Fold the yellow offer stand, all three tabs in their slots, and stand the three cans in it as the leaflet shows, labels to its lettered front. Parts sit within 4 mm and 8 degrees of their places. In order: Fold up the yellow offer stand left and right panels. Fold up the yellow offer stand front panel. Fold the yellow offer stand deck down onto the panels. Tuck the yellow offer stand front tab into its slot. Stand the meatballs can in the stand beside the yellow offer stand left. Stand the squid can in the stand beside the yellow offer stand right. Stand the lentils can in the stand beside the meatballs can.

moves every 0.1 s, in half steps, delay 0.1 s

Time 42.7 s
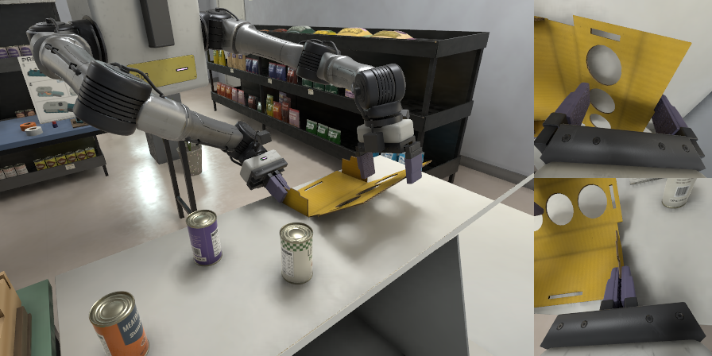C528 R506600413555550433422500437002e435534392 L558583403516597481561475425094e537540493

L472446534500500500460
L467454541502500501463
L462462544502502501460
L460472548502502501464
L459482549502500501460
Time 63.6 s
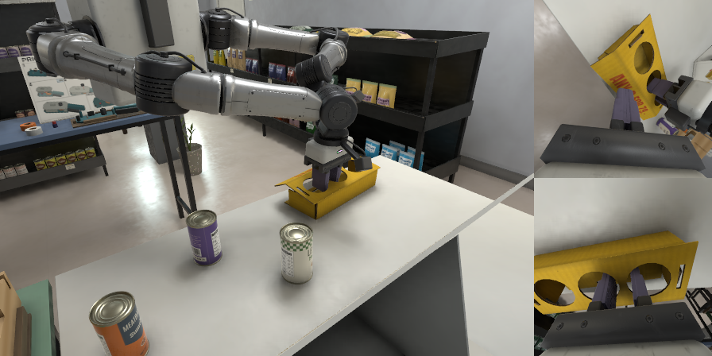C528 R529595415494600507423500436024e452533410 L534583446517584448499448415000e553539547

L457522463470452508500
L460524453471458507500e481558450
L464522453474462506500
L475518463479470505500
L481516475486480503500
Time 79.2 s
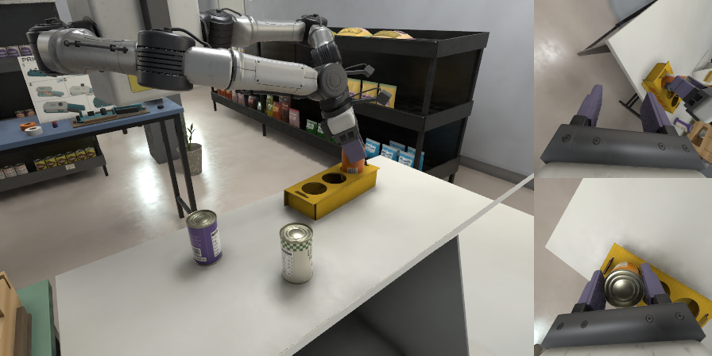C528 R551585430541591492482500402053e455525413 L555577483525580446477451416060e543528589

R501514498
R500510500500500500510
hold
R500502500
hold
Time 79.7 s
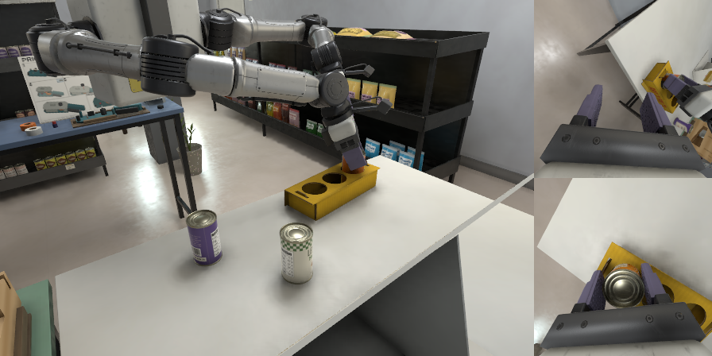C528 R551588430541591492482500402062e455527413 L555577483525580446477451416060e543528589

hold
hold
R500484500
R500466500
R500452500
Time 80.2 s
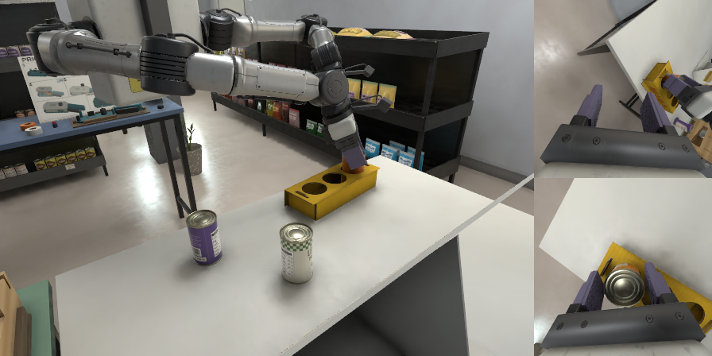C528 R551585430541591492482500402063e455525412 L555577483525580446477451416060e543528589

R493450495500502500513
R462460474500506500500
R426472449500512500500e442454426
R405486434500516500500
R401496432500518500500
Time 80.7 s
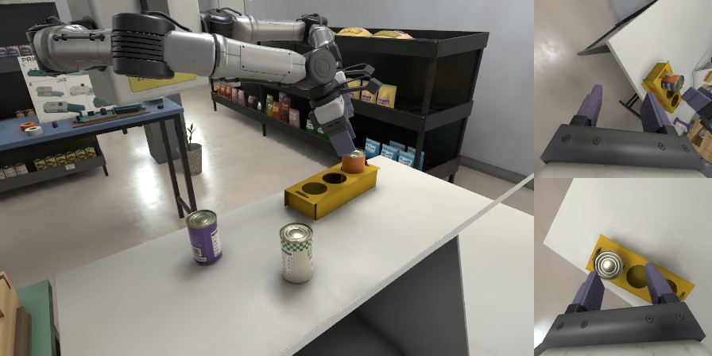C528 R537575421541590489474500403074e444514399 L555577483525580446477451416060e543527589

R402502435502520501500
R401500436501522503500
R400500433501522503500
R400500433500520500500e414486448
R400502433500520500500e413486454
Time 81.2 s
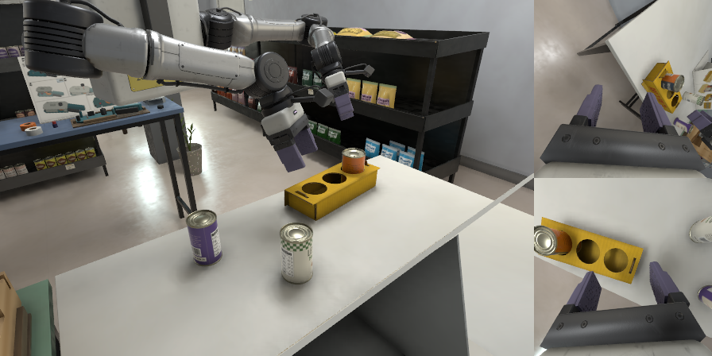C528 R511575404538590481456500410076e421510382 L555577483525580446477451416060e543527589

R400502433502520501500e409490459
R400502433502520501500e407492465
R402500435499520502500
R403500436499520502500
R407500438500518500500
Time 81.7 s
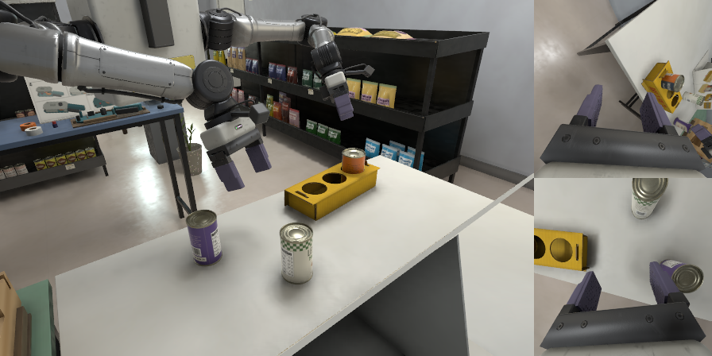C528 R484575386534591474440500420076e395508372 L555577483525580446477451416060e543528589

R417504445500514500500e410500486
R428506453502510501500e427498493
R445506464
R462506474
R480504486
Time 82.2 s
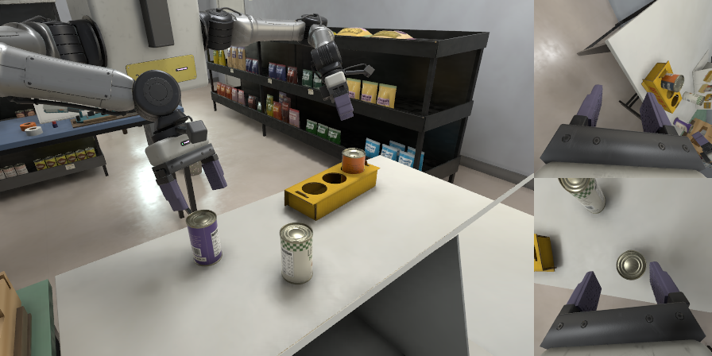C528 R467576375532591473434501425076e376509370 L555577483525580446477451416060e543527589

R493502495
hold
hold
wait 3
R505516496499500502496
R510532490497500501490
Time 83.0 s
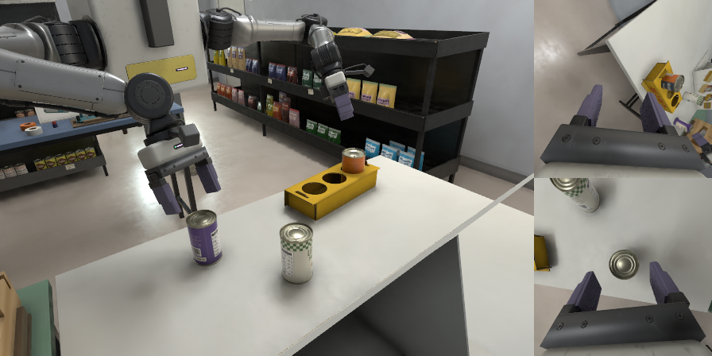C528 R466577374532591473434500425076e376510370 L555577483525580446477451416060e543527589

R514544487
R515546486
R514542487
R511530491e519510501
R506516495 Le501496498
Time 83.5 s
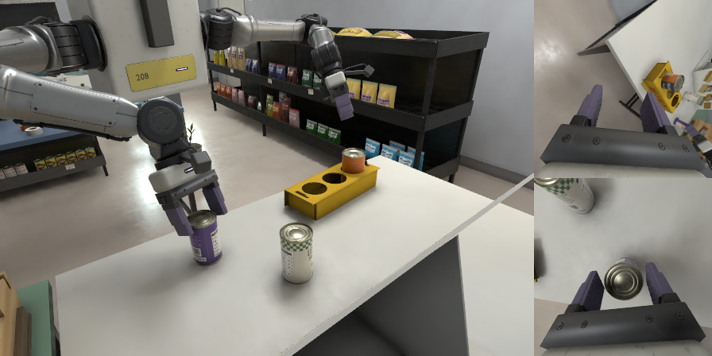C528 R470588370531591472434499425066e381515370 L555577483525580446477451416060e543528589

hold
hold
R500500500500500500460
R500500500500500500460
R500500500500500500460
hold
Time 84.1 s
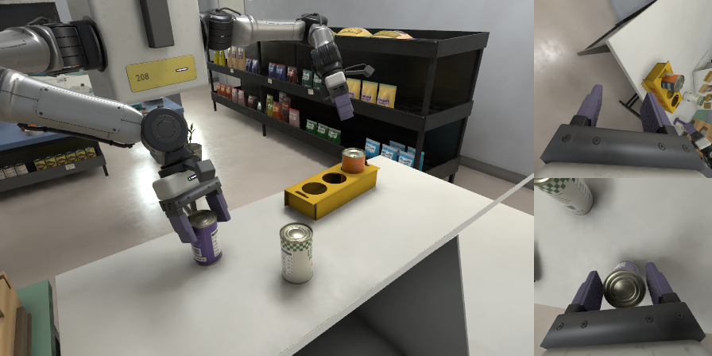C528 R470589370532591472434499425066e382515370 L555577483525580446477451416060e543527589

hold
hold
R500500500500500500460
R500500500500500500460
R500500500500500500490
R500500500500500500490
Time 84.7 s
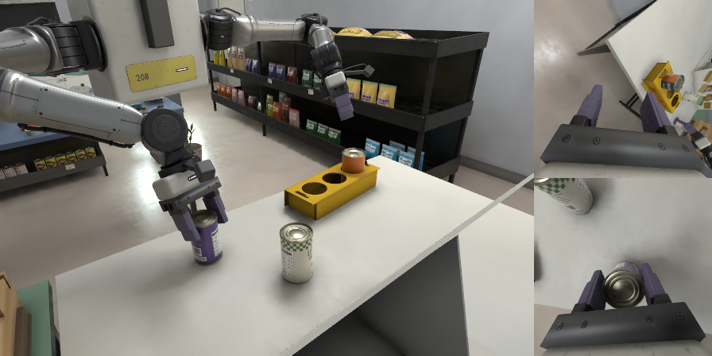C528 R470589370532591472434499425053e382515370 L555577483525580446477451416060e543527589

R500500500500500500490
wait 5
R500476500500498500500
R505452503500496500500
R520432514498492499500
R537428528498488496500
R563444546496486495500
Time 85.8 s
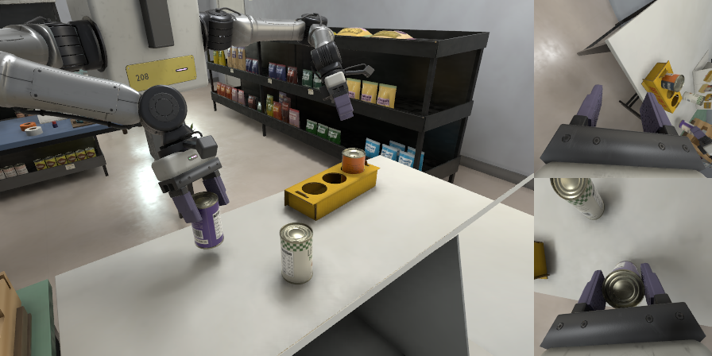C528 R474576373534590473439499421053e382509371 L555577483525580446477451416060e543527589

R580468560497484493500e571482510
R592484568497484493500e583490514
R592490568496484492500e585498518
R592494571496484492500e591504524
R592494571496484492500e586502528
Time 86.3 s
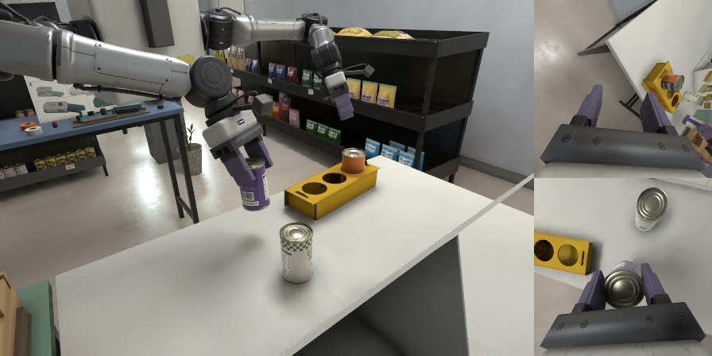C528 R497572391544587475451500413053e404507375 L555577483525580446477451416060e543527589

R592494568497484491500e585506532
R587494565496484492500e577504533
R577494558496486492500e571506534
R564498549497490493500e559510531
R542510534498492496500e538512522
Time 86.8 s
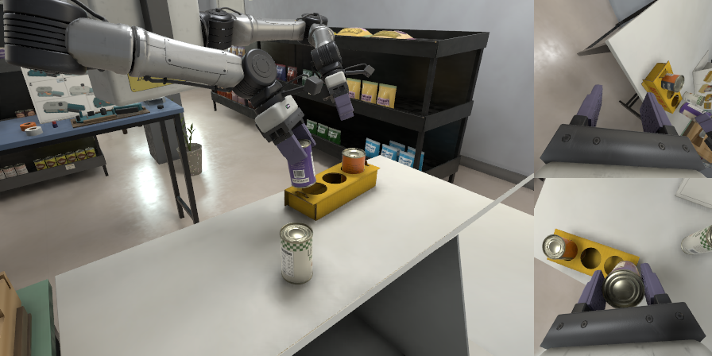C528 R518570406552583479462500407053e422509382 L555577483525580446477451416060e543527589

R524522519
R508518506499498497500
hold
hold
hold
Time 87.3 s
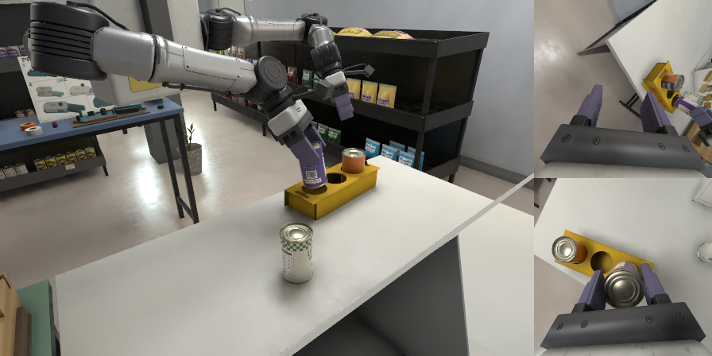C528 R523574410554582480465500406053e427512385 L555577483525580446477451416060e543527589

hold
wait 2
R499506497
R501512496
R499514497
R500510500
